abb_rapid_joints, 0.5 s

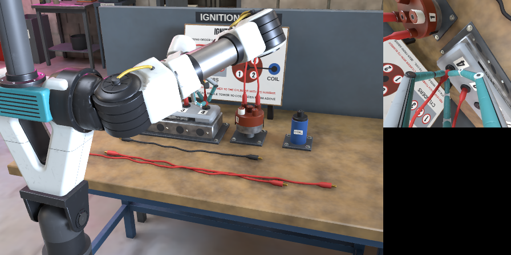R joints 110 37 -123 112 57 -61 -25, 707 -138 132, 57 -5 -82, -30 91 -27, 10, tips 0 -13 196, 8 4 196, -12 7 198. Torso joints 366. Base. Camera -615 -610 699, 84 34 -43, 36 -93 -4
MoveAbsJ [110.2,36.7,-122.9,112.1,56.8,-61.1,-24.6], vmax, fine, tool0;
g_MoveTo 10.5;
Set_thumb [0.0,-12.8,196.4];
Set_index [7.6,4.1,196.3];
Set_middle [-11.7,6.9,198.0];
Set_torso [366.1];
Set_base [0.0,0.0,0.0];

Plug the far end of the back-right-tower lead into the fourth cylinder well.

MoveAbsJ [108.2,36.5,-123.4,111.1,54.9,-60.2,-23.9], vmax, fine, tool0;
g_MoveTo 18.0;
Set_thumb [-1.0,9.3,187.4];
Set_index [-10.1,-6.6,187.5];
Set_middle [16.3,-17.1,181.0];
